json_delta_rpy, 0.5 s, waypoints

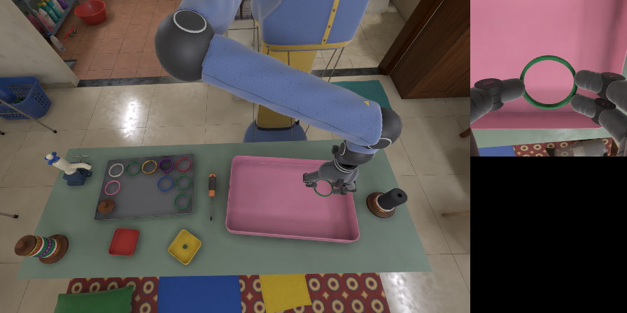R 726 2 165, 0 1 -100, 16 99 1, 52, tips 0 -38 164, 15 37 166, -15 37 165. Base. Camera 997 -295 914, -48 -3 -88, 1 100 -4

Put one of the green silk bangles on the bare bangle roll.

{"arm": {"position": {"x": 20.9, "y": 202.8, "z": 0.3}, "rotation": {"roll": 0.1, "pitch": -0.4, "yaw": 5.3}, "grip": 0.24, "thumb": {"thumb_x": 0.0, "thumb_y": 5.4, "thumb_z": -1.7}, "index": {"index_x": 0.0, "index_y": -4.9, "index_z": -1.0}, "middle": {"middle_x": 0.0, "middle_y": -3.6, "middle_z": -1.1}}}
